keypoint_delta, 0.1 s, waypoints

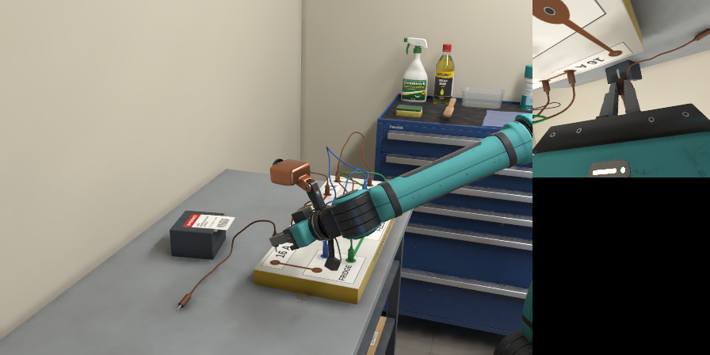R 21 600 1191, -68 50 53, -61 0 -79, 12. Base. Camera 703, 0 35 94, 100 1 0

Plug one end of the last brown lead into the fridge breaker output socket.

R498513500493500490507500508 B500500500
